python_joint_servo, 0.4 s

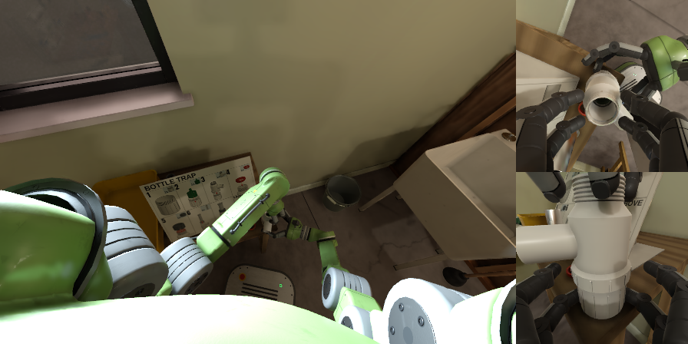R joints 7 -10 26 28 -123 98 105, 367 16 829, 19 97 -14, 98 -19 0, 98, tips 19 -56 146, 18 58 146, -18 32 146, -18 -32 146. L joints -32 -42 87 48 37 -113 123, 367 19 931, 0 1 -100, -60 -80 -1, 42, tips 19 29 147, 18 -29 146, -18 -29 147, -18 29 147. Torso joints 838. Base. Camera 99 13 1670, 52 10 -85, 19 -98 0
right.servo_j([0.127, -0.176, 0.458, 0.497, -2.146, 1.715, 1.829])
right.gripper.move(0.098)
right.move_thumb(0.019, -0.056, 0.146)
right.move_index(0.018, 0.058, 0.146)
right.move_middle(-0.018, 0.032, 0.146)
right.move_ring(-0.018, -0.032, 0.146)
left.servo_j([-0.562, -0.739, 1.522, 0.831, 0.643, -1.976, 2.142])
left.gripper.move(0.042)
left.move_thumb(0.019, 0.029, 0.147)
left.move_index(0.018, -0.029, 0.146)
left.move_middle(-0.018, -0.029, 0.147)
left.move_ring(-0.018, 0.029, 0.147)
torso.move(0.838)
base.move(0.000, 0.000, 0.000)

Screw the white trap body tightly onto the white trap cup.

right.servo_j([0.126, -0.173, 0.455, 0.495, -2.146, 1.714, 1.827])
right.move_thumb(0.019, -0.057, 0.146)
right.move_middle(-0.018, -0.017, 0.121)
right.move_ring(-0.018, 0.016, 0.123)
left.servo_j([-0.558, -0.747, 1.522, 0.840, 0.646, -1.970, 2.127])
left.gripper.move(0.027)
left.move_thumb(0.019, 0.024, 0.147)
left.move_index(0.018, -0.025, 0.146)
left.move_middle(-0.018, -0.024, 0.147)
left.move_ring(-0.018, 0.025, 0.147)
